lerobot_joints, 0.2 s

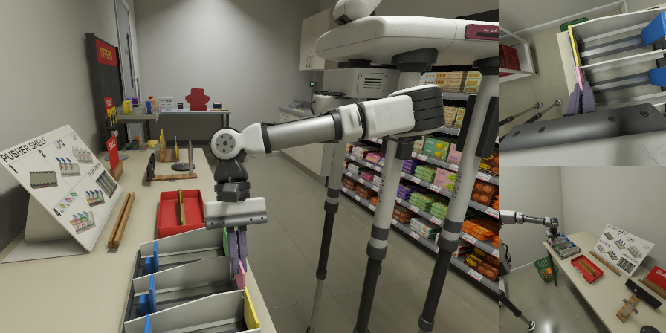R joints -94 105 99 109 -77 -86 69, 593 400 79, -4 42 -91, 100 9 0, 3. Torso joints 664. Base. Camera 655 819 404, -17 -94 -30, -98 17 3
{"j1.pos": -93.9, "j2.pos": 104.7, "j3.pos": 98.9, "j4.pos": 109.4, "j5.pos": -77.4, "j6.pos": -85.8, "j7.pos": 68.5, "grip.pos": 3, "t1.pos": 664.1, "forward.pos": 0.0, "left.pos": 0.0, "turn_left.pos": 0.0}

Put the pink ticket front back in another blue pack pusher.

{"j1.pos": -93.5, "j2.pos": 103.6, "j3.pos": 100.9, "j4.pos": 109.6, "j5.pos": -75.5, "j6.pos": -84.5, "j7.pos": 67.3, "grip.pos": 0, "t1.pos": 664.1, "forward.pos": 0.1, "left.pos": 0.1, "turn_left.pos": 0.0}
